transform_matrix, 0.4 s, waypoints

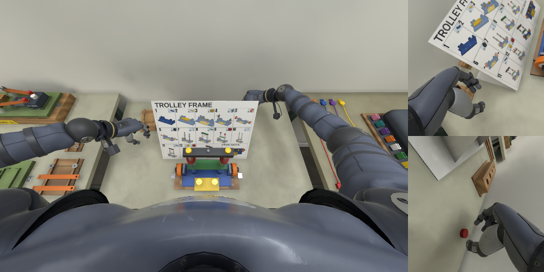R 650 -254 46, 50 0 -87, 0 100 0, 24, tips 15 20 124, 15 74 126, 6 43 74, -10 40 66, -22 39 59. L 380 270 143, -1 0 -100, -76 65 0, 28, tips 15 -26 124, 24 -69 126, 7 -68 125, -10 -40 66, -21 -39 60. Base. Head 0 63. Camera 113 0 691, 45 0 -89, 0 -100 0
right matrix: -0.867 0.001 0.498 0.650 0.001 1.000 0.000 -0.254 -0.498 0.000 -0.867 0.046; gripper: 0.024; thumb: 0.015 0.020 0.124; index: 0.015 0.074 0.126; middle: 0.006 0.043 0.074; ring: -0.010 0.040 0.066; little: -0.022 0.039 0.059
left matrix: -0.646 -0.764 -0.006 0.380 -0.764 0.646 -0.005 0.270 0.007 0.001 -1.000 0.143; gripper: 0.028; thumb: 0.015 -0.026 0.124; index: 0.024 -0.069 0.126; middle: 0.007 -0.068 0.125; ring: -0.010 -0.040 0.066; little: -0.021 -0.039 0.060
base: 0.000 0.000 0.000
head: -0.001 1.100

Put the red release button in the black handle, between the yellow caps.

right matrix: -0.867 0.002 0.498 0.663 0.003 1.000 0.001 -0.253 -0.498 0.003 -0.867 0.014; gripper: 0.023
left matrix: -0.645 -0.764 -0.006 0.380 -0.764 0.645 -0.005 0.270 0.007 0.001 -1.000 0.143; gripper: 0.029; ring: -0.010 -0.040 0.065; little: -0.021 -0.039 0.059
